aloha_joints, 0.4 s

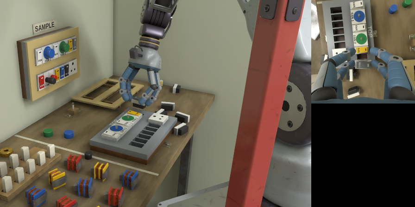R joints 2 41 98 21 56 -53, 824 53 861, -22 31 -93, 81 59 1, 33, tips 18 -25 146, 18 24 147, -18 28 148, -18 -29 148. Torso joints 381. Base. Camera -35 469 1265, 80 -45 -40, -47 -88 5
[0.042, 0.721, 1.709, 0.367, 0.985, -0.922, 0.26, 0.018, -0.025, 0.146, 0.018, 0.024, 0.147, -0.018, 0.028, 0.148, -0.018, -0.029, 0.148, 0.381, 0.000, 0.000, 0.000]

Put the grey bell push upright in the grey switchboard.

[0.027, 0.722, 1.723, 0.353, 0.991, -0.969, 0.27, 0.018, -0.025, 0.147, 0.018, 0.025, 0.147, -0.018, 0.018, 0.145, -0.018, -0.018, 0.145, 0.381, 0.000, 0.000, 0.000]
